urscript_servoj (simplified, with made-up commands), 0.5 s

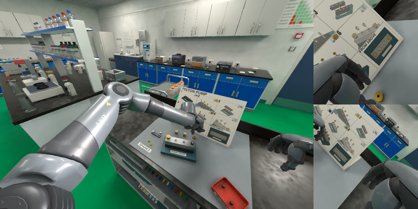R joints 51 103 -43 116 -95 59 -143, 515 -282 224, 0 0 -100, 100 0 0, 57, tips 17 10 124, 27 83 125, 6 84 125, -16 84 121. L joints 96 39 -108 85 77 -31 48, 684 1 82, -2 1 -100, -85 52 3, 31, tips 17 -23 123, 26 -70 125, 6 -70 124, -13 -40 66. Torso joints 606. Base. Camera 133 35 584, 78 34 -52, 40 -92 0
right: servoj([0.8928, 1.7950, -0.7467, 2.0320, -1.6564, 1.0287, -2.5000])
right: rq_move(103)
right: set_thumb([0.017, 0.010, 0.124])
right: set_index([0.027, 0.083, 0.125])
right: set_middle([0.006, 0.084, 0.125])
right: set_ring([-0.016, 0.084, 0.121])
left: servoj([1.6794, 0.6839, -1.8878, 1.4809, 1.3484, -0.5382, 0.8339])
left: rq_move(174)
left: set_thumb([0.017, -0.023, 0.123])
left: set_index([0.026, -0.070, 0.125])
left: set_middle([0.006, -0.070, 0.124])
left: set_ring([-0.013, -0.040, 0.066])
set_torso([0.606])
set_base([0.000, 0.000, 0.0000])

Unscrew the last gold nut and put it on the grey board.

right: servoj([0.8935, 1.7983, -0.7453, 2.0336, -1.6535, 1.0289, -2.5005])
right: set_index([0.027, 0.084, 0.125])
right: set_middle([0.006, 0.083, 0.125])
left: servoj([1.5282, 0.9171, -1.4592, 1.5365, 1.9584, -0.9569, -0.5235])
set_torso([0.605])
set_base([0.000, 0.000, 0.0005])
